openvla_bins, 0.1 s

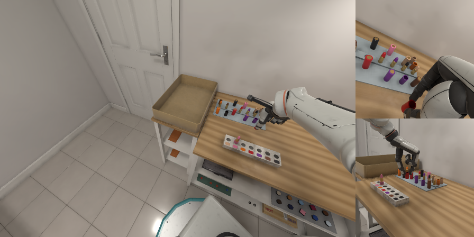R 440 31 646, 2 65 76, 70 -56 45, 5, tips 21 47 176, 23 84 179, 9 64 89, -14 60 80, -31 59 72. Base. Camera 611, 0 -66 -75

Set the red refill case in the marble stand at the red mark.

119 143 120 128 122 119 0 128 128 128 128 128 128 128 128 128 128 128 128 128 128 128 128 128 128
